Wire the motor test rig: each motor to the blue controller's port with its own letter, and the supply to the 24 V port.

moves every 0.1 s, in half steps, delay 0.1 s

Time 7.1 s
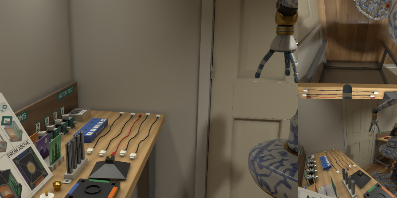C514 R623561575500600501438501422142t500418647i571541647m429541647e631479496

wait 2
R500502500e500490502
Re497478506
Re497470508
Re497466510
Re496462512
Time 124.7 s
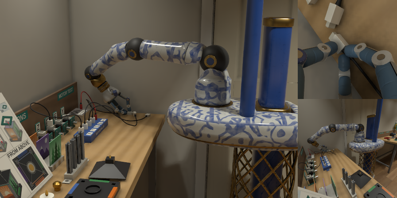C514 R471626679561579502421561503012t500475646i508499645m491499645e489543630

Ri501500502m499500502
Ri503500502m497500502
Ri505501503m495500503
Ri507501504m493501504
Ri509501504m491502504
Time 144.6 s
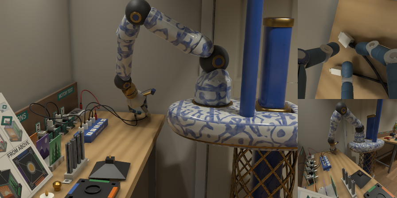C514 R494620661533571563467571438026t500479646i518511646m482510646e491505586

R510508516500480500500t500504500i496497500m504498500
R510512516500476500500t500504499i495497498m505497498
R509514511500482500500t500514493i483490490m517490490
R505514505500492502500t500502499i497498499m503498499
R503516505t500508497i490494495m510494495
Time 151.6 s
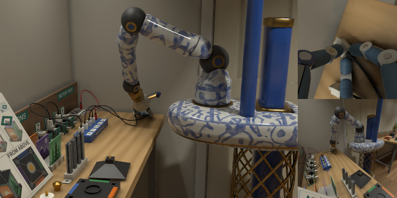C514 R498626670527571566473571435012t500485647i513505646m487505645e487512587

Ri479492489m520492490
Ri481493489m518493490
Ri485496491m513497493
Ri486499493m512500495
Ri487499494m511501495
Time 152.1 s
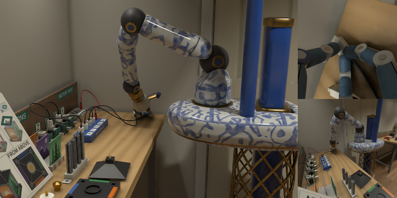C514 R498626670527571565473571434008t500479647i508500644m492500644e487513587

hold
hold
hold
hold
R500492500
R498484500
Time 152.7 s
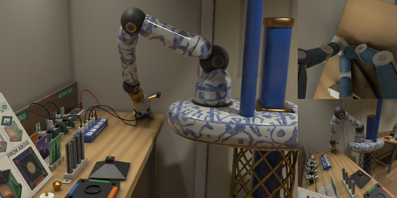C514 R498626670527571566474571434009t500479647i507501644m492501644e487512587

R496472497
R491460495
R479444491494500503500
R469432488485500504500
R456426482473498506500
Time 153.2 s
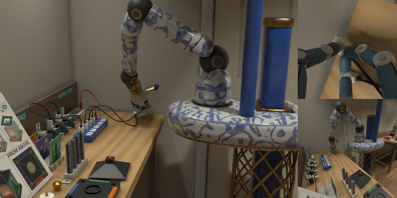C514 R494613668525574562472567431009t500479647i507501644m492501644e497497592

R444424478462496509500
R439428477456496510500
R437436477454496512500
R433448475454494514500
R433456475451494515500
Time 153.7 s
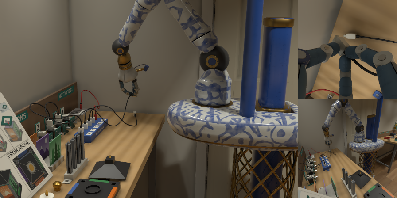C514 R480597661517592535471538412009t500479647i507501644m492501644e516481608

R431462474451494515500
R431468474451492517500
R429474472451492519500
R427478472451494519500
R425484471453494520500
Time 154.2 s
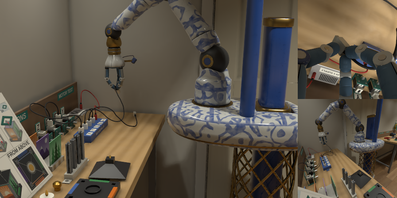C514 R459587652500599489476490404009t500479647i507501644m492501644e521485625

R425490471453494520500
R424494469453494520500
R420500469455496522500
R416508466455496522500
R414514464457496520500
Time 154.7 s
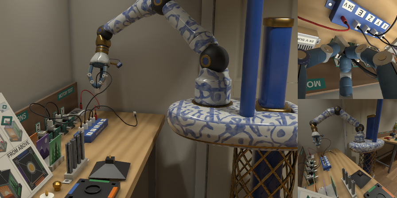C514 R440585644487588454486452413009t500479647i507501644m492501644e516496637

R410526461461498519500
R409538459467498518500
R416546462478500511500
R430550466
R451548473498502502500
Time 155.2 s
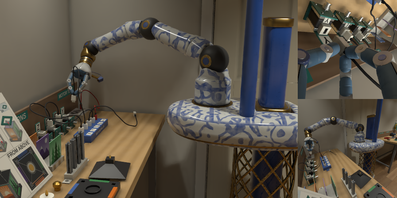C514 R418592633479570432496429429009t500479647i507501644m492501644e503523644

R468542481
R481534489
R489524492
hold
R500504500
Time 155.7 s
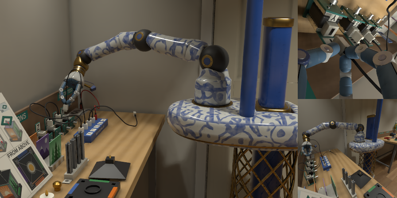C514 R411600629478569431496429430009t500479647i507501644m492501644e496535640

hold
hold
hold
hold
hold
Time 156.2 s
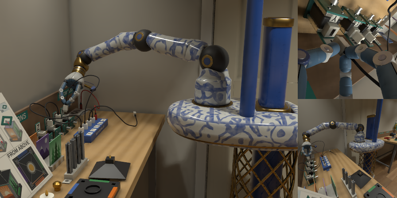C514 R411601629478569431496429430009t500479647i507501644m492501644e496535640

R501502496502504498500
R501506494505508497500
R501508494507512495500
R501508496506510497500
R501506496504506499500
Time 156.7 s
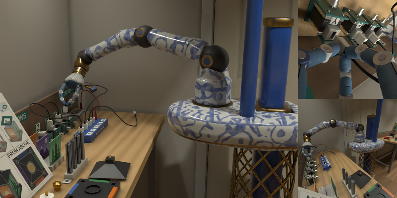C514 R411602628475572435489432428009t500479647i507501644m492501644e497531640

R500504500
R500504500
R500504500
R500504500
R500504500
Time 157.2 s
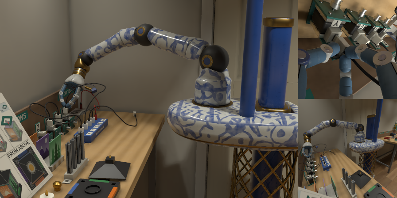C514 R411604628474573437488433427009t500479647i507501644m492501644e498529640

R500506500
R500508500
hold
hold
hold
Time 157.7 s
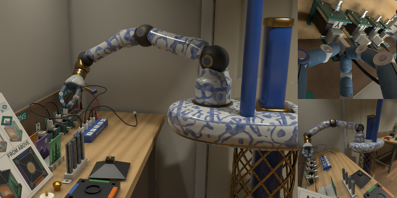C514 R411604628474573437488432427009t500479647i507502644m492502645e498530640

hold
R500498498
R500492498
R500492498
R498496498
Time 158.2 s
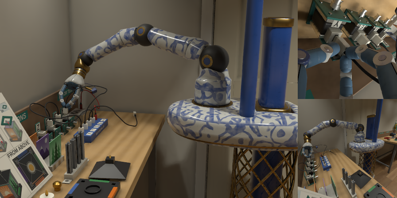C514 R411603628474573437488433427009t500479647i507502644m492502645e498529640

R498500498
R500506500
R500508500
R500508500
hold
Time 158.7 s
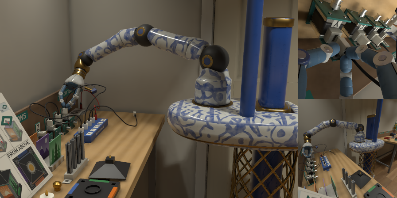C514 R411604628474573437488432427009t500479647i507502644m491502645e498530640

hold
hold
hold
hold
R500500498
R500494500
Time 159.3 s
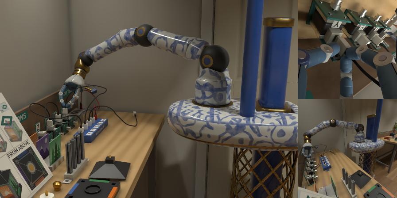C514 R411604628474573436488432427009t500479647i506503644m491503645e498530640

R502494502
R503496505
R501500504
R500504502
R500508500
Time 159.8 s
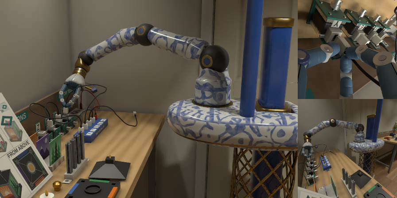C514 R411603629474573437488433427009t500479647i507502644m491502645e498529640

R500508500
R500506500
hold
R500504500
hold
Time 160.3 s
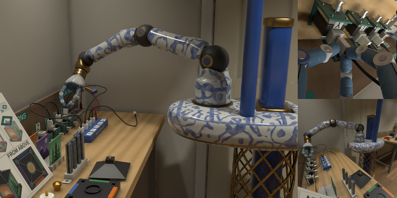C514 R411604629474573437488432427009t500479647i507502644m491502645e498530641

hold
hold
R500510500
R500516502
R501520504
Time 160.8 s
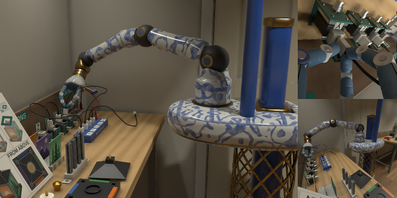C514 R411605629474573436488432427009t500479647i507503644m491504645e498530641

R501524504m512496494
R499530504i488493493
R499532504i488493493m512495494
R497532504
R498534502
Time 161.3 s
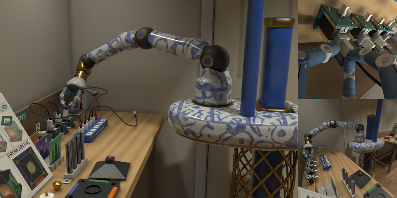C514 R412607631474572436489432428015t500479647i505510645m491510646e498533642

R498532500
R496528497
R497514494
R495502489
R495494489
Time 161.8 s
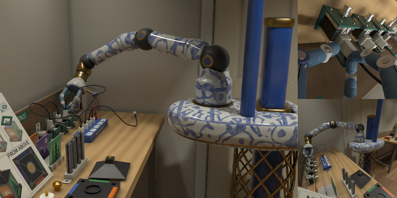C514 R412607630474572436489432428014t500479647i505510645m492509646e498533641

R497488492m511493494
R499492496i489494494m511498495
Ri489498495m510501496
Ri489499494m510502496
hold
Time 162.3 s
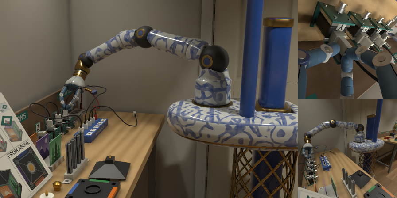C514 R411606629475573437488433427008t500479647i505503645m492504645e498531641

hold
hold
R502496500i515508502m487508502
R504494503t500499500i518510502m484510502
R506492503i520510502m482510502
R507490505i507504501m492504501
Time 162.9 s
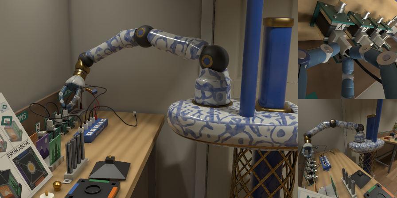C514 R412605630474573437488433427025t500478647i517510646m483510646e498530641

R512484512i499500500m499500500
R518476519m503498500
R510460532m503498500
R506444543i499499500
R517430551502500498500
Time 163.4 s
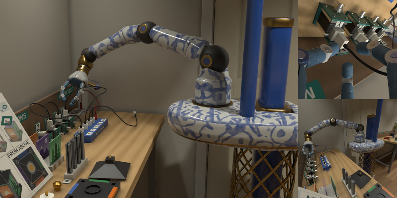C514 R414597635474573437488433427029t500478647i519512646m480512647e501527643

R538422550508498499500
R553432542524498499500e540404489
R561454529539496497500
R564470517547494496500
R569480514549494495500
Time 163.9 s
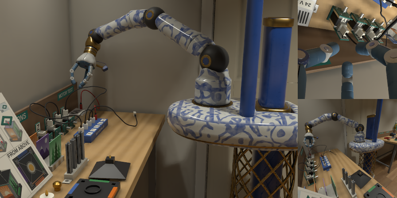C514 R426582646476585453489449414029t500478647i519511646m480511647e512502638

R573486512547492492500
R576492508546488492500
R580504507544486492500
R586512506544484492500
R590522506539482493500
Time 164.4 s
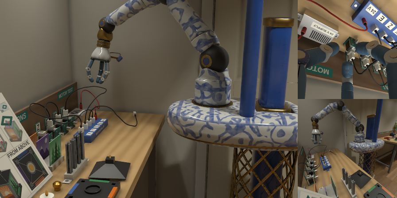C514 R445580650482597487495486401029t500478647i519511646m480511647e522485626

R592530507539482495500
R586538508541482498500
R578544507543484498500
R566546505545488498500
R558546504545490498500
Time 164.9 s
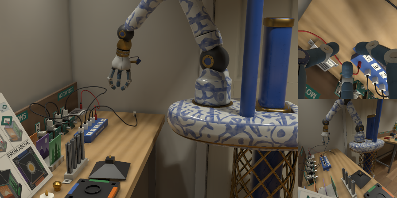C514 R468589653484596521510523403029t500478647i519511646m480511647e531474612

R540538502538492499500
R528536502531496498500
R524534501525498497500
R524528503525500497500
R522526505531500498500e394656287
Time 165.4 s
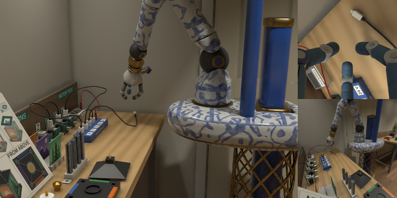C514 R479600655482586547517550415029t500478647i519511646m480511647e516479586

R517530508536498499500e414692302
R517536510536496501500e447690355
R522550517524498501500e462654426
R520560517e468618471
R512554516
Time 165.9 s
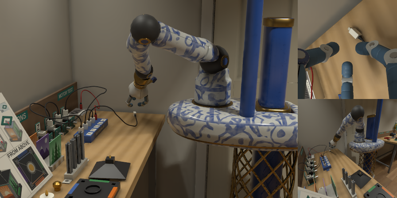C514 R485611657481571568518571432029t500478647i519511646m480511647e495527545

R507536511
R503518506
R500506502
hold
hold
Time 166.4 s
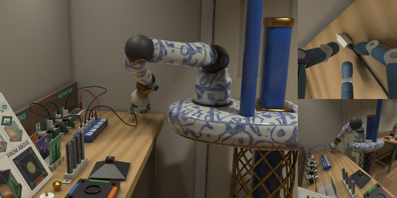C514 R487618659482571568518571432029t500478647i519511646m480511647e493534546

R497502508
R494506515500502498500
R493512519500504498500
R493518519500504500500
R496518516
